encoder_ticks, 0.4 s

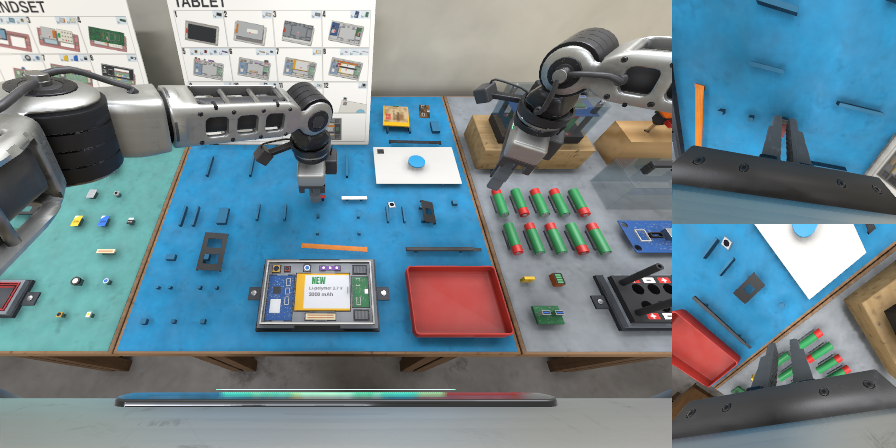R joints 87 55 -104 94 -93 74 -23, 461 -290 112, 0 0 -100, 89 -46 0, 18. L joints 73 11 -101 66 80 -71 -32, 494 43 22, 0 0 -100, 100 1 0, 8. Torso joints 463. Base. Head 0 58. Camera 109 0 520, 53 0 -85, 0 -100 0
3038,2670,868,3121,993,2890,1791,18,2884,2178,904,2798,2960,1240,1684,8,463,0,0,2048,2048,2708

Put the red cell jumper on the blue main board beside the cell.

3038,2670,868,3121,992,2890,1791,18,2884,2178,905,2798,2960,1239,1679,5,463,0,0,2048,2048,2707
